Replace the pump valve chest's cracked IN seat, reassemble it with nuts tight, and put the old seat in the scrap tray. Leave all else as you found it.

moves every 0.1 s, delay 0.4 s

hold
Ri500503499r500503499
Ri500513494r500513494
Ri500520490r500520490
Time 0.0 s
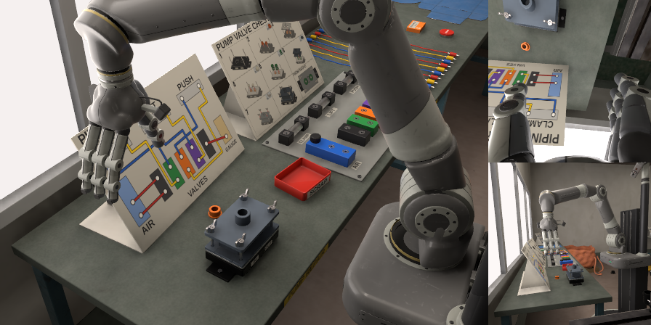C537 R443656457500600500451500413152t500408676i530590678m500590678r470590678e539569438

Ri500528482r500528482
Ri500522485r500522485
Ri500515489r500515489
Ri500507494r500507494
hold
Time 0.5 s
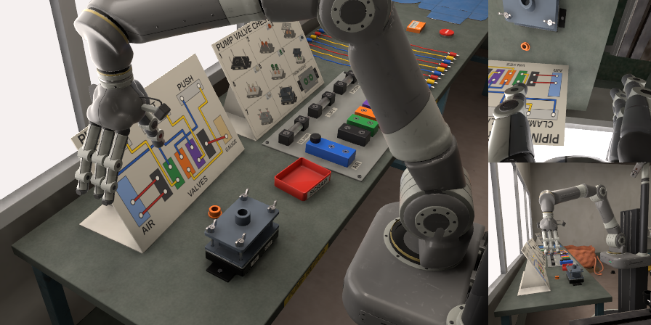C537 R443656457500600500451500413152t500408676i530609669m500590678r470609669e539569438

Rt500501500m500499500
Rt500509500m500491500
R500499500t500512500m500488500
Rt500511500m500489500
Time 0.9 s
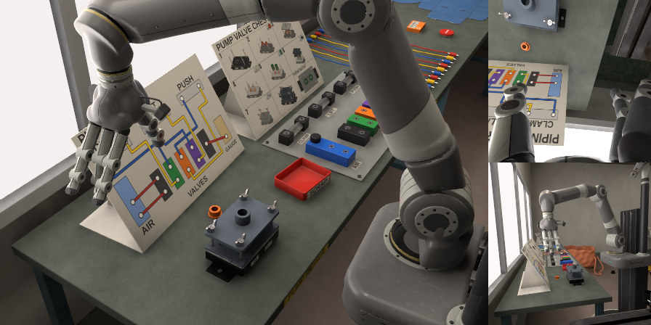C537 R443656457500600500451500413152t500407676i530622659m500590678r470622659e539569438

Rt500509499m500490499
Rt500508499m500489499
Rt500507499m500489499
Rt500506500m500488500
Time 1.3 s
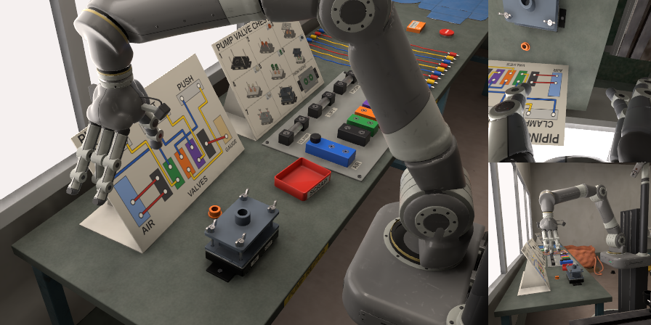C537 R443655457500600500451500413137t500418676i530621660m500578679r470621660e539569438

Rt500507500m500487500
Rt500508500m500487500
Rt500509500m500488500
Rt500509500m500488500
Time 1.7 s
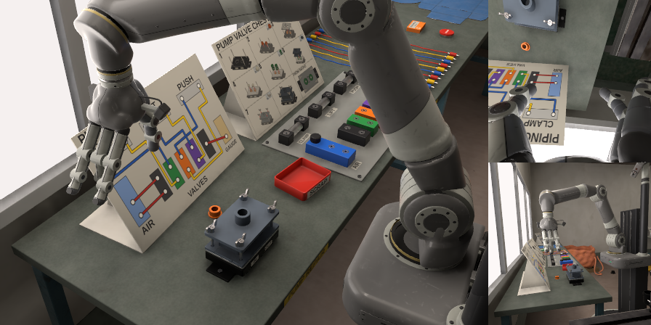C537 R443655457500600500451500413115t500427676i530621660m500565678r470621660e539569438

Rt500509500m500488500
Rt500509500m500488500e499496500
Rt500510500m500488500e498493501
R500501500t500510500m500495500e498490501
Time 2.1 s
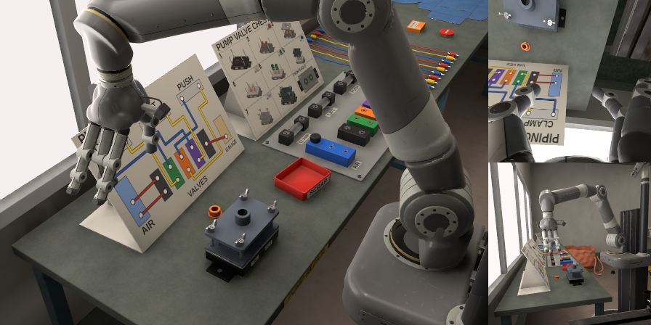C537 R443655457500600500451500413092t500435676i530621660m500550678r470621660e539569438

Rt500510500m500495500e497489501
Rt500511500m500496500e497487501
Rt500512500e497485501
Rt500512500m500498500e496484501
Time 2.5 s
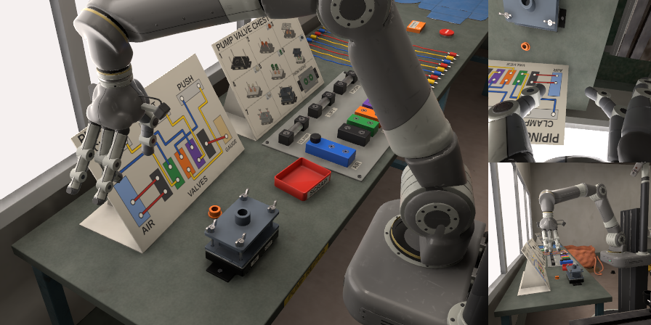C537 R443655457500600500451500413068t500445676i530621660m500537678r470621660e538567438

Rt500503499m500495499e496483501
Rt500511498i500501499m500481495r500501499e495483501
Rt500502500i500504497m500498500r500504497e495483501
Rt500511498i500501499m500490497r500502499e495483502
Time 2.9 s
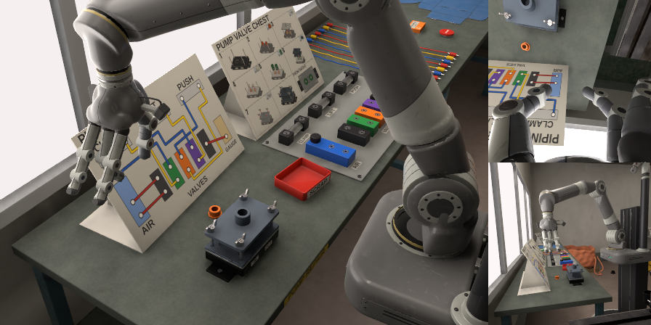C537 R443656457500600500451500413052t500458676i530621660m500534678r470621660e537560439

Rt500501501i500505496m500511503r500505496e495483502
Re495483502
Ri500502498e494484502
Ri500501499r500501499e494484501
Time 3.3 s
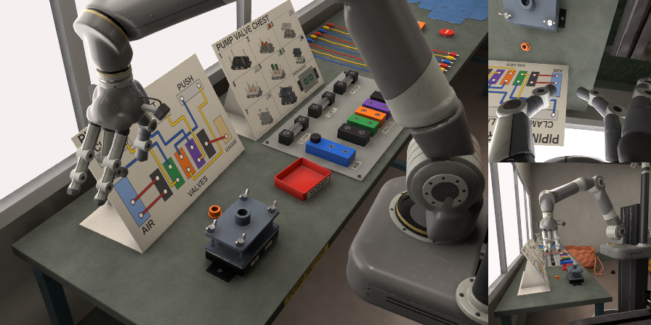C537 R443656457500600500451500413037t500464675i530622659m500525676r470622659e534553439

Re494485501
R500499500i500503497e495487501
Re496490501
Re497493501
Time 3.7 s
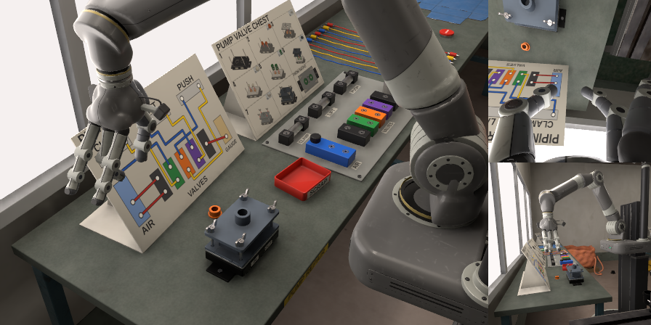C537 R443656457500600500451500413045t500465676i530623659m500533678r470625657e531546440

R501499500
Re499496501
hold
hold
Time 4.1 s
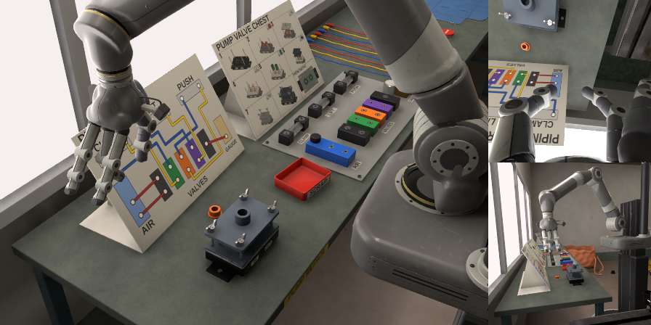C537 R443656457500600500451500413045t500464676i530623659m500533678r470625657e530542441

hold
hold
R509499498500503500500
R520499496500507500500
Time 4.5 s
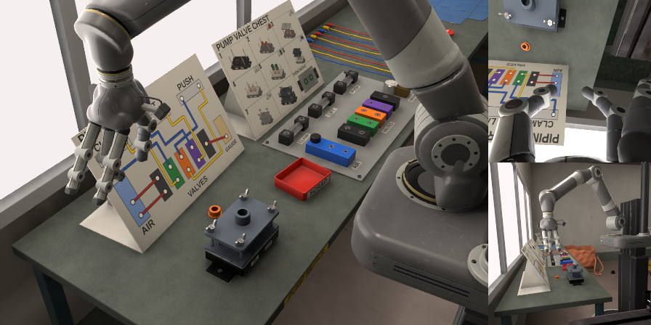C537 R443656457500600500451500413045t500464676i530622659m500533678r470625657e529540441

R535499492500511500500
R546499489500514500500
R551499489500516500500
R553502488500517499500
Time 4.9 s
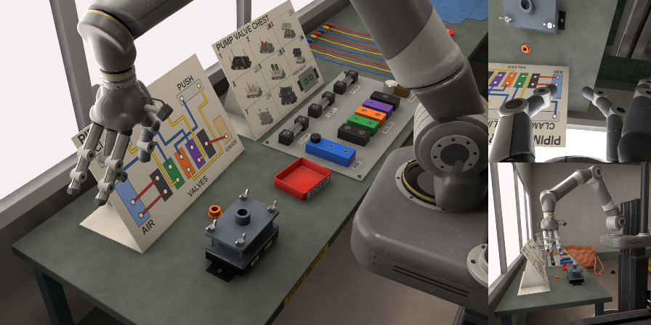C537 R447656456500600500447500415045t500464676i530622659m500533678r470625657e532538440

R554511488500517499500
R553521488500517499500
R552528489500516499500
R548530489499515499500
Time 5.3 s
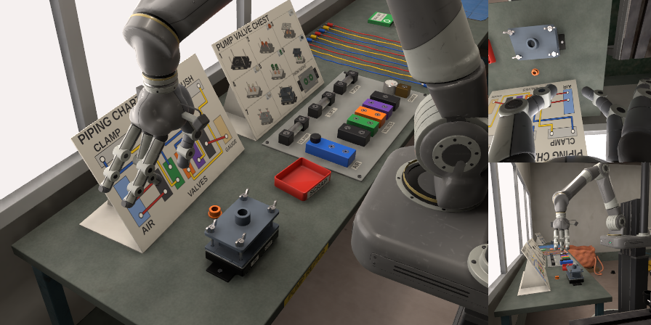C537 R469656451499600500429500430045t500464676i530622659m500533678r470625657e548530435

R538526492499512500500
R525521495500508500500
R512512497
hold
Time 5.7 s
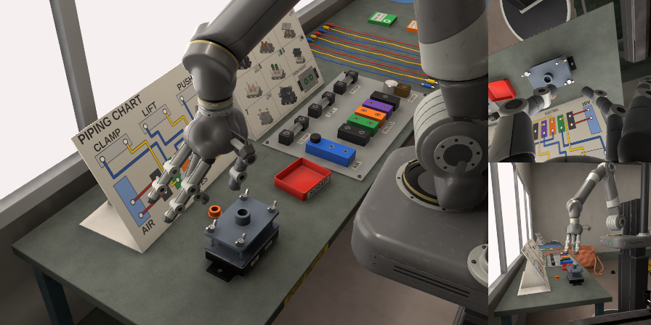C537 R492667446500600500413500450045t500464676i530622659m500533678r470625657e558526432

hold
hold
hold
R492501499
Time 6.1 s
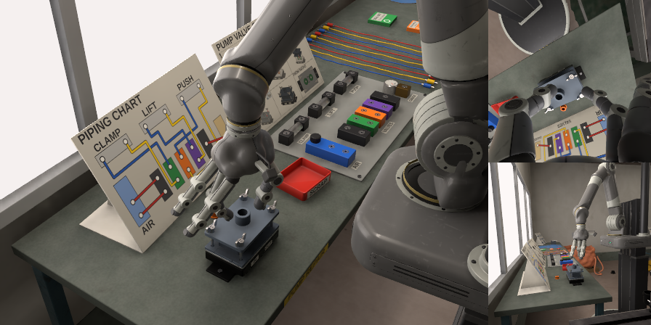C537 R498673444500600500410500457045t500464676i530622659m500533678r470625657e558526432

R483503498
R472513496500500499500
R466526495
R473537496
R486540498
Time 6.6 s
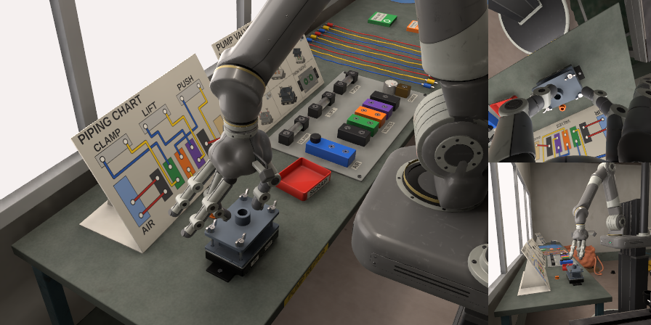C537 R496673444500600500410500457045t500464676i530622659m500533678r470625657e557526432

R496531499
R499520500
R500510500
hold
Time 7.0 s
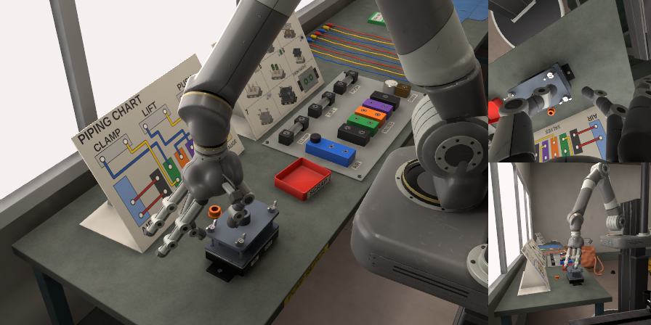C537 R484686442502600500410502457045t500464676i530622659m500533678r470625657e540533434

hold
hold
R500500491
R502500482
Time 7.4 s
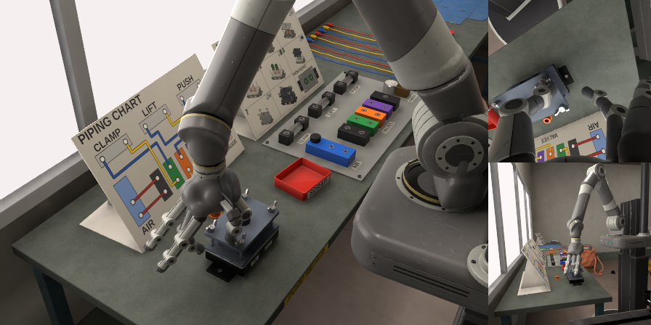C537 R484694442501600500410501457045t500464676i530622659m500533678r470625657e531538436

R511499481
R521500485
R528500500500500500500
R527500516t500498500
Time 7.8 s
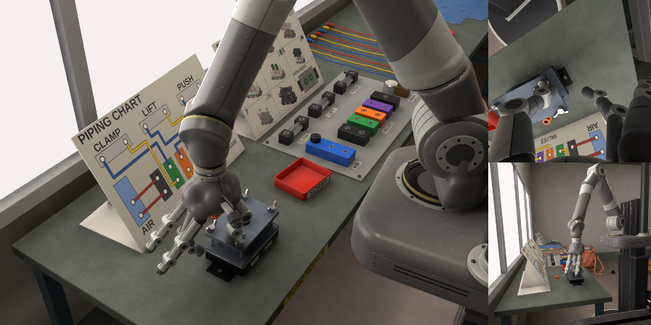C537 R484694438500600500410500456045t500465676i530622659m500533678r470625657e531538434

R510500530t500497500
R488500534t500496500
R471500516
R466500492
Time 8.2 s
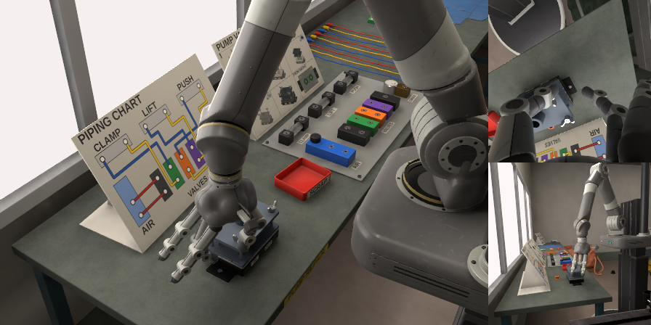C537 R492693436500600500410500456043t500467676i530622659m500533678r470625657e534536432

R483500471t500501500
R506500465t500503500
R529499481t500503500
R538500504
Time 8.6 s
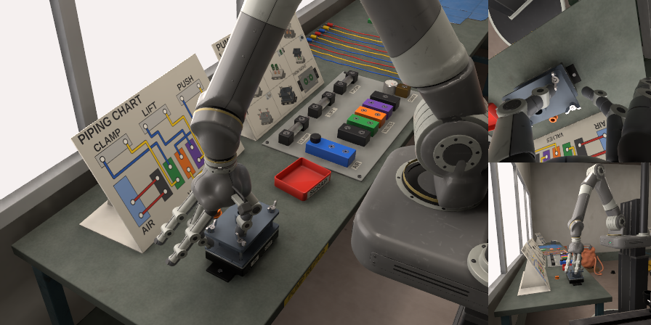C537 R485693444501600500410500456049t500460676i530622659m500533678r470625657e532538437

R521500526e510495511
R498500536e500502516
R475500522t500497501e489507511
R464500501e483510499
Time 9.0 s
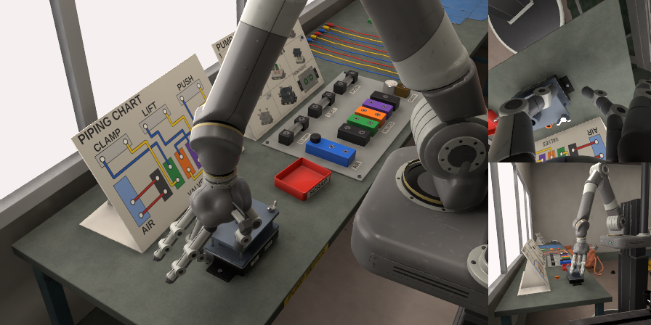C537 R492693436500600500410500456043t500466675i530622659m500533678r470625657e536535433

R476500477
R498500464t500502500
R522499475t500503499
R537500495
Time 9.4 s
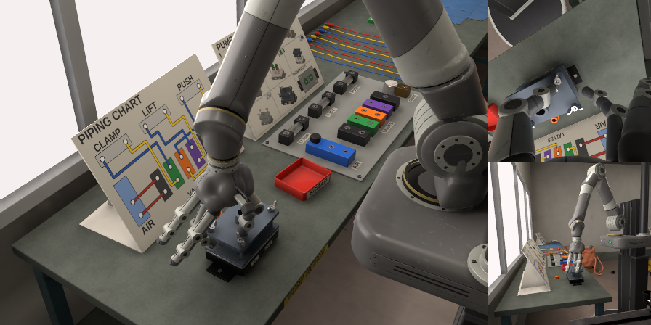C537 R485693445501600500410500456048t500462677i530622659m500533678r470625657e532538436

R528500520
R508500536
R482500528
R465500509
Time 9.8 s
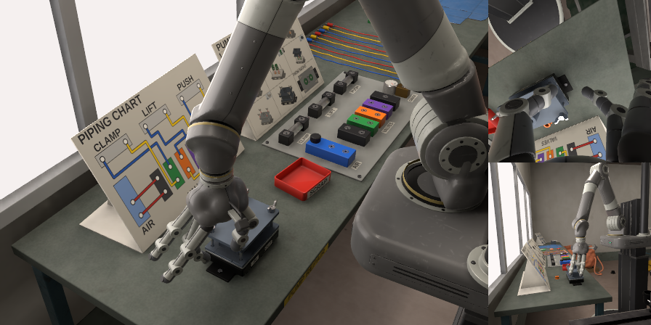C537 R491693435500600501410500456043t500466675i530622659m500533678r470625657e535536431

R471500483
R489500466
R516499471
R534499486t500502500
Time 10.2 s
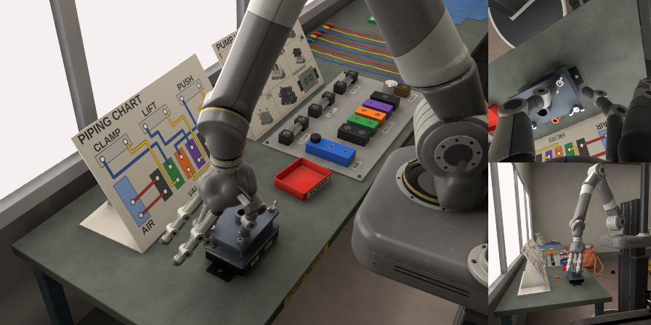C537 R487693445500600500410500456047t500462676i530622659m500533678r470625657e533537437

R532500513
R517501533
R490501531t500497501
R469500517t500497501
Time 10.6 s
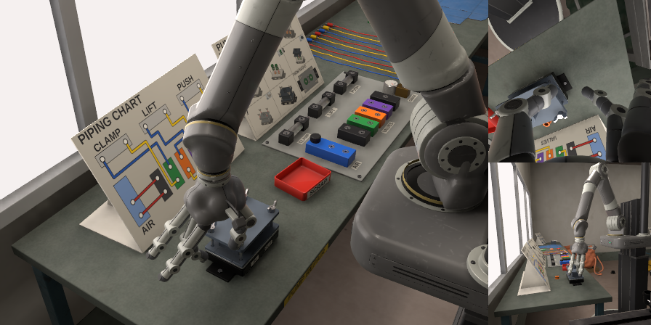C537 R490693435500600500410501456043t500466675i530622659m500533678r470625657e535536431

R468499491
R481500471
R506499469
R529500479t500503499
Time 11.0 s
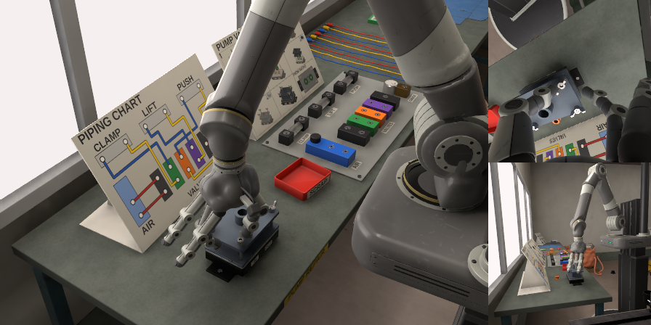C537 R488693446500600500410500456047t500463676i530622659m500533678r470625657e534537437

R530500499
R520499515
R514500515
R513500509
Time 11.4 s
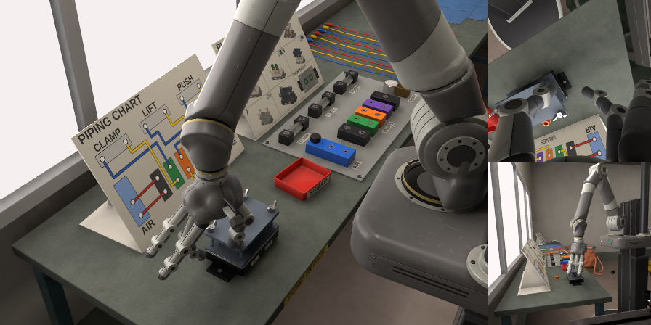C537 R489693435501600500410501456047t500463676i530622659m500533678r470625657e534536432

R509499510500500500500
R501499515
R498500512
hold
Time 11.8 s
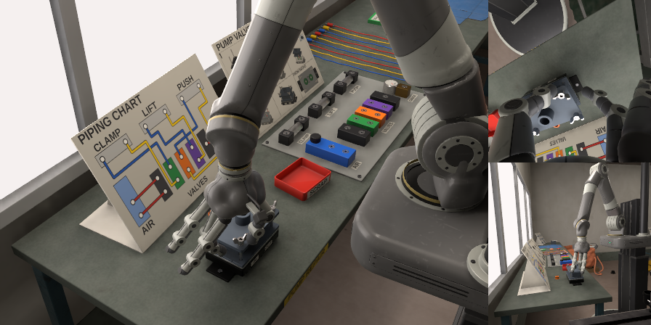C537 R496693440500600500410500456045t500464676i530622659m500533678r470625657e538534435

hold
hold
hold
R501500500500498500500t500504500i500502498m500495500
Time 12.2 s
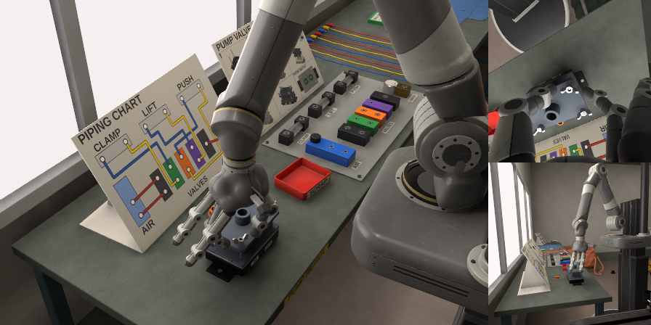C537 R496693444500600500410500456045t500464676i530622659m500533678r470625657e539534437

R501500499500496500500t500512500m500488500
R500500500500497500500t500503500i500501499m500495499r500498502
R500500500t500502500i500503497m500497500r500499500
Rt500501500i500503497m500496499
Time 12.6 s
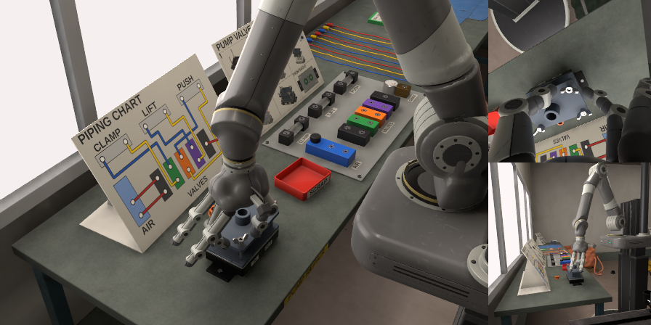C537 R497693444500600500411500455044t500465676i530622659m500533678r470625657e539534437

Rt500504499i500501499m500494499r500497502
Ri500499501r500498501
Ri500498502r500499501
R500498500i500498501
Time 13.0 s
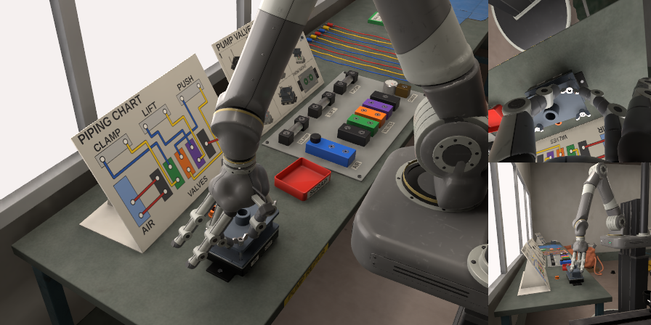C537 R497693444500600500412500453034t500469676i530621660m500527678r470623659e539534437

R500492500i500498501r500502498
R500486500i500499501r500501499
R499483499i500495504
R497484497
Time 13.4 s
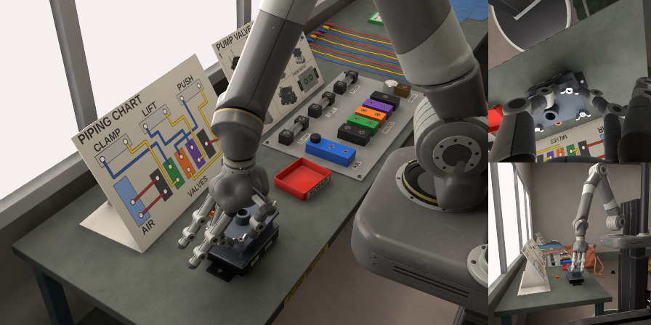C537 R497693444500600500412500453032t500470676i530619662m500526678r470616665e539534437

R488490490i500499501r500502498
R478499481i500501499
R467511470500501500500
R459523463500502500500i500501499e458521481
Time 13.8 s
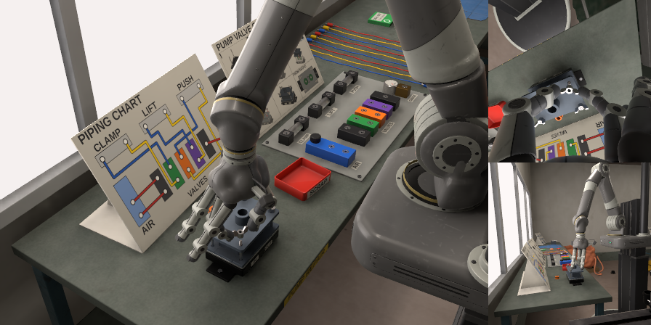C537 R496686443500600500412500453032t500470676i530614666m500526678r470614666e545531435

R457535460500502500500i500499501
R459544462500502500500
R468547472
R480544482i500502498
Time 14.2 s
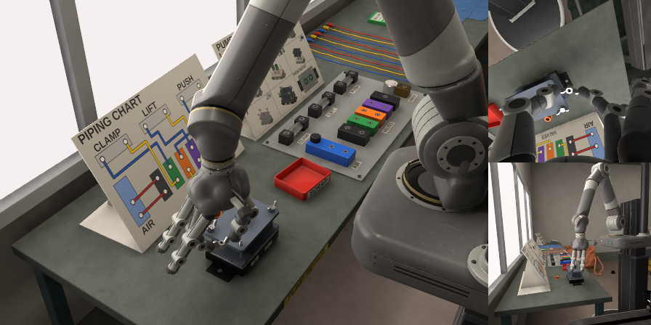C537 R483690432500600500411500454032t500470676i530615665m500526678r470611668e534536430

R491533491
R497520498
R500509501i500498501
Ri500496503
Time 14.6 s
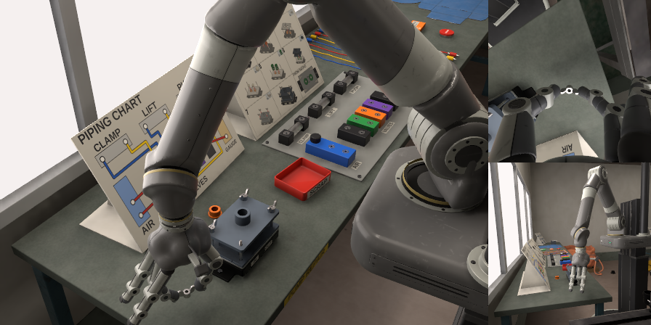C537 R468709419502600500410502456032t500470676i530614666m500526678r470611668e513553422

R500500500500501501500i500495503
hold
hold
R501500501t500502499m500497499r500505497
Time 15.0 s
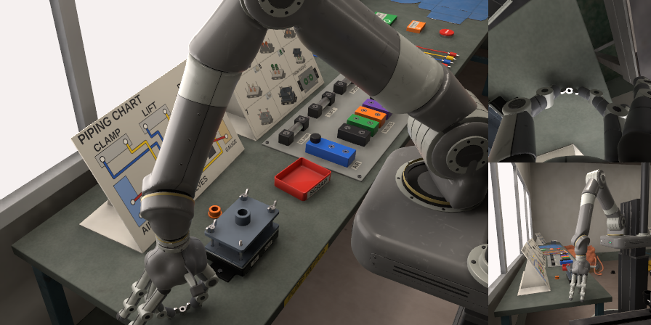C537 R468715418501600500410501456032t500470676i530614665m500526678r470611668e509557422

R501501501t500501500m500499500r500502499
Rt500499500i500501500m500501500r500499500
Rt500498500m500502500r500498502
Rt500496500m500503500r500497502
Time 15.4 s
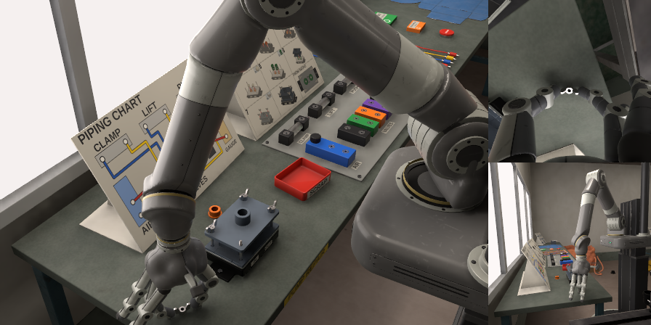C537 R468715418500600500410500456032t500470676i530610667m500526678r470611668e510557422

R500498500t500495500m500504500r500501500
R500488500i500506495m500505500r500507495
R500476502t500498500i500509493r500510492
R500463510500502500500i500510492r500509492
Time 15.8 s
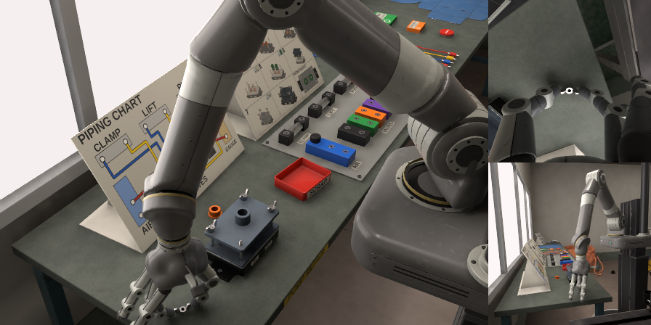C537 R468715418500600500410500456036t500468676i530612667m500528678r470611668e509557422

R500453522500504500500t500499500i500508494m500502500
R499451539500508499500i500505496
R499455554500511499500
R499469561499513499500
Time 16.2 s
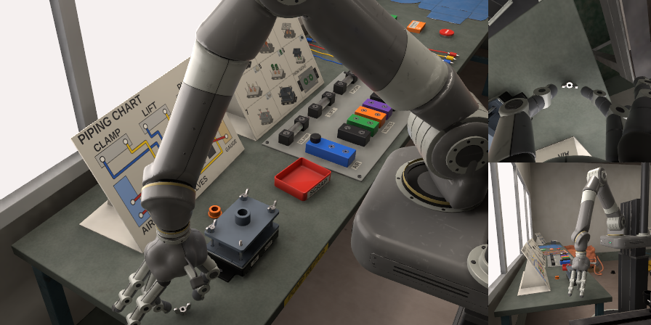C537 R468705420500600500409500458044t500465676i530619661m500532678r470617664e516550423

R500485559500512499500i500501499
R500502544500509499500i500502498
R499513527500506500500
R500519513
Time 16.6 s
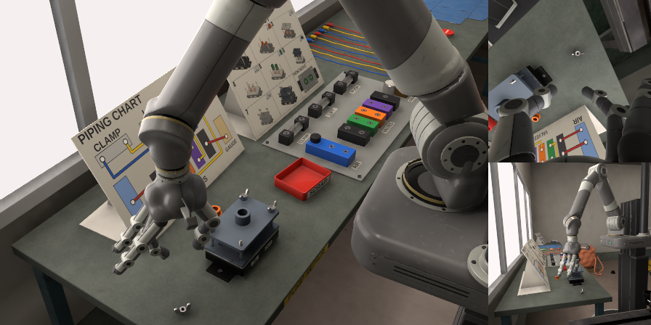C537 R467688438499600500405499469046t500464676i530623658m500534678r470616664e526541430

R500519504
R500511500i500503497
hold
R501500500
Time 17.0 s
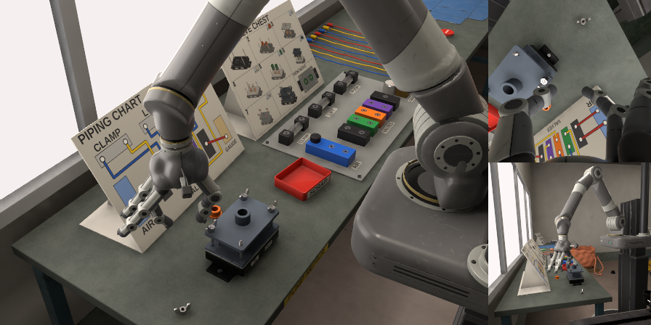C537 R468691454500600499402500481046t500464676i530623659m500534678r470616664e525543440

hold
R500500499
R500500491
R502500483
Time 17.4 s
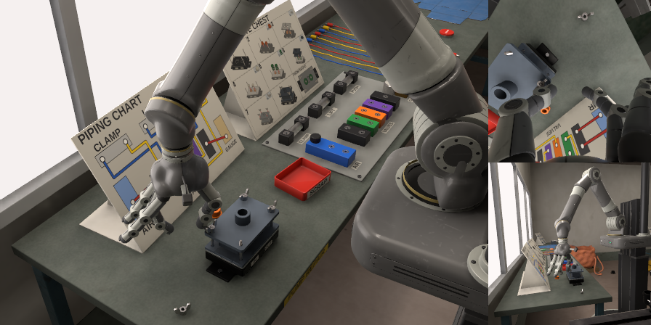C537 R468694454500600500402500481046t500464676i530622659m500534678r470616664e523544440

R510500481
R521500484
R528500499
R527500516
